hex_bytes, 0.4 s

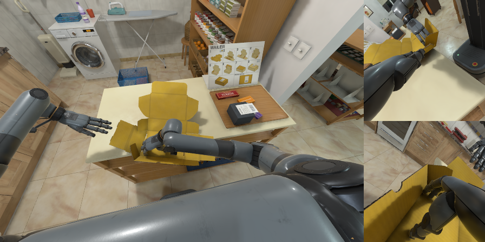R -141 628 239, -1 100 0, -100 -1 -9, 84, tips 17 -4 123, 28 97 124, 6 97 125, -17 98 121. L -469 543 309, 0 100 1, -100 0 -4, 29, tips 58 -103 74, 33 -143 96, 6 -153 101, -22 -144 97. Base. Head -12 55. Camera 1489, 0 82 57, 100 0 0

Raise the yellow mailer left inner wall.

8EA7F17FD8008008001F88008008008017FD80D800800800800800800800800800800800800B2A800800800800800800800800800800800800800800800800800
